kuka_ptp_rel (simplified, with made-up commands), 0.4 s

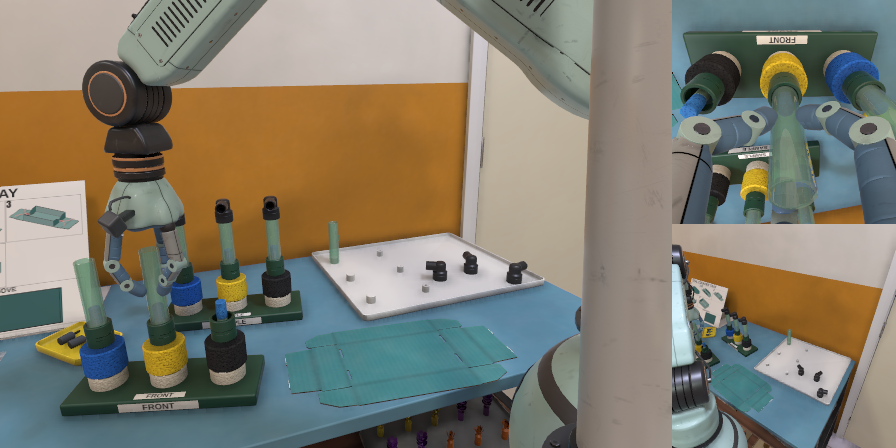R joints -42 38 85 -5 50 15, 430 386 173, 4 2 -100, 86 50 4, 18, tips 0 -14 146, 15 10 146, -16 10 146. Torso joints 307. Base. Camera -154 449 406, 82 -50 -28, -53 -85 -3

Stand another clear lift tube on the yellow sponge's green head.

PTP_REL {A1 -0.04, A2 1.21, A3 0.09, A4 -0.13, A5 -1.26, A6 0.22}
GRIP(3.6)
